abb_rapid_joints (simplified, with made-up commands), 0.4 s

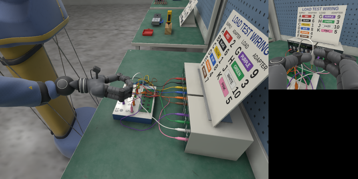R joints 52 81 -119 130 63 -18 140, 599 -424 1028, 97 17 -16, 17 -99 -1, 3, tips 0 -15 159, 15 9 160, -15 12 161. Torso joints 850. Base. Camera 640 -906 1416, -5 76 -65, 100 2 -5
MoveAbsJ [51.9,81.3,-119.3,129.5,63.1,-18.2,139.7], v10, fine, tool0;
g_MoveTo 2.6;
Set_thumb [0.0,-14.6,158.8];
Set_index [15.2,9.4,160.2];
Set_middle [-15.2,11.5,160.6];
Set_torso [850.0];
Set_base [0.0,0.0,0.0];

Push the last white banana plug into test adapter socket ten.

MoveAbsJ [47.6,76.8,-121.2,129.3,74.6,-17.7,133.4], v80, fine, tool0;
g_MoveTo 0.3;
Set_thumb [0.0,-3.2,151.5];
Set_index [15.2,1.2,155.3];
Set_middle [-15.2,-0.3,153.7];
